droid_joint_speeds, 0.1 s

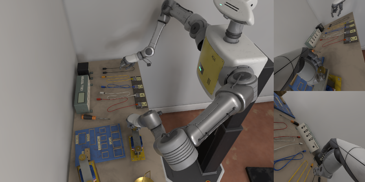R joints 31 89 -88 110 -52 -43 121, 522 -459 133, 48 -24 -84, 86 31 41, 22, tips 14 24 134, 17 77 135, 7 47 80, -11 43 71. L joints 77 51 -121 120 -4 -35 98, 508 72 116, 4 -3 -100, -68 73 -5, 19, tips 16 -33 134, 26 -68 135, 8 -67 135, -11 -47 60. Torso joints 916. Base. Camera 591 752 1109, -10 -70 -71, -99 14 0

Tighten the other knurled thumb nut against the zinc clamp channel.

[0.00, 0.00, 0.00, 0.00, 0.00, 0.00, 0.00, 0.79, 0.000, 0.000, 0.000, 0.000, 0.000, 0.000, 0.000, 0.000, 0.000, 0.000, 0.000, 0.000, 0.10, 0.03, -0.06, -0.22, -0.10, 0.71, -0.38, 0.96, 0.000, 0.000, 0.000, 0.000, 0.000, 0.000, 0.000, 0.000, 0.000, 0.000, 0.000, 0.000, 0.000, 0.000, 0.000, 0.00]
